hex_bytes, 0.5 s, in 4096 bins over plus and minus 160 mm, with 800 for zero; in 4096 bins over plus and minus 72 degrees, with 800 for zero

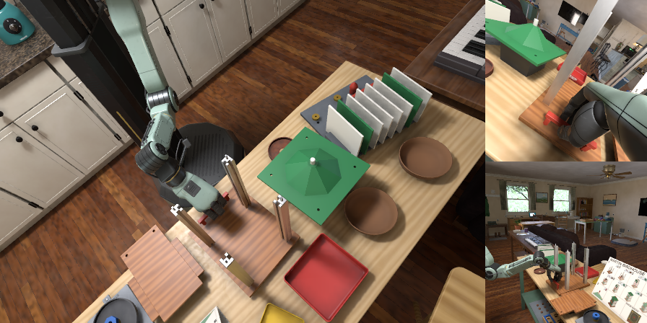R -236 848 363, 11 99 5, 76 -5 -65, 7, tips 19 42 149, 27 69 150, 5 68 149, -16 68 145. Base. Camera 915, -15 85 51, 98 18 0

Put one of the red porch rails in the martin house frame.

8027F8834800800800FFF7F47B381E80382B80E7FE811814800800800800800800
